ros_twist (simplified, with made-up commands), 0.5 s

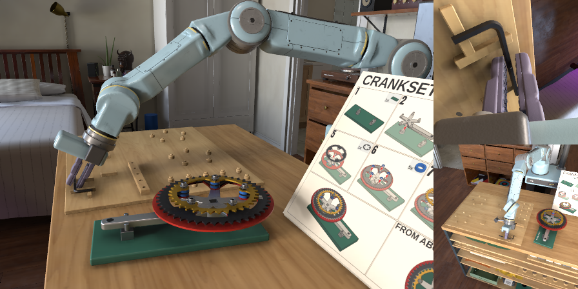R 839 -64 854, 50 2 -86, 86 1 50, 10. Base. Camera 822 714 1156, -34 -89 -29, -93 35 1

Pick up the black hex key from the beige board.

twist: {linear: {x: 0.000, y: 0.000, z: 0.000}, angular: {x: 0.00, y: 0.00, z: 0.00}}
gripper: {position: 0.000}
cmd_vel: {linear: {x: 0.000, y: 0.000}, angular: {z: 0.000}}
